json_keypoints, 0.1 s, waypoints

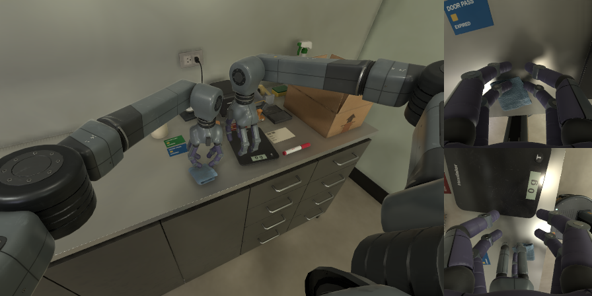R 601 -379 91, 0 0 -100, -100 7 0, 69, tips 22 -44 176, 22 44 176, -22 44 176, -22 -44 176. L 641 -245 32, 9 6 -99, -28 -96 -8, 23, tips 22 21 176, 22 -21 176, -22 -21 176, -22 21 176. Camera 124 -40 595, 65 -35 -67, -48 -88 0
{"right": {"points": [600.9, -379.7, 211.1, 645.6, -382.6, 91.2, 556.6, -376.2, 91.1], "thumb": [22.1, -44.1, 175.9], "index": [22.1, 44.4, 176.0], "middle": [-22.1, 44.1, 176.0], "ring": [-22.1, -44.0, 176.4]}, "left": {"points": [630.0, -252.5, 151.2, 634.6, -265.9, 30.1, 646.6, -224.9, 33.6], "thumb": [22.1, 21.0, 175.8], "index": [22.1, -21.1, 176.0], "middle": [-22.1, -21.2, 176.0], "ring": [-22.1, 21.3, 176.1]}}

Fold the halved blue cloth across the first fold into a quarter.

{"right": {"points": [600.6, -380.3, 211.0, 645.5, -383.2, 91.0, 556.0, -376.7, 91.0], "thumb": [22.1, -44.3, 176.0], "index": [22.1, 44.8, 176.1], "middle": [-22.1, 44.2, 175.9], "ring": [-22.1, -44.4, 176.4]}, "left": {"points": [630.6, -251.2, 142.1, 633.8, -265.9, 21.1, 645.9, -224.9, 24.1], "thumb": [22.1, 21.4, 175.4], "index": [22.1, -21.2, 176.2], "middle": [-22.1, -21.3, 176.2], "ring": [-22.1, 21.6, 176.3]}}
